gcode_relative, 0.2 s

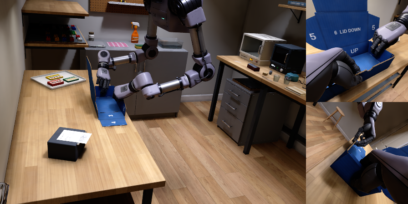R 347 -96 856, 26 21 -94, -6 98 20, 7, tips 15 35 124, 21 58 124, 5 57 124, -12 44 57, -28 40 51. L 279 46 874, -9 -55 -83, -98 19 -2, 0, tips 15 -40 124, 21 -52 125, 5 -51 124, -12 -43 55, -28 -40 51. Base. Camera 652 1407 1485, -36 -84 -40, -93 34 11

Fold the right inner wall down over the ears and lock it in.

T1 G91 G1 X-0.9 Y1.3 Z-2.4 A-5.9 B0.2 C-1.6 S0.3
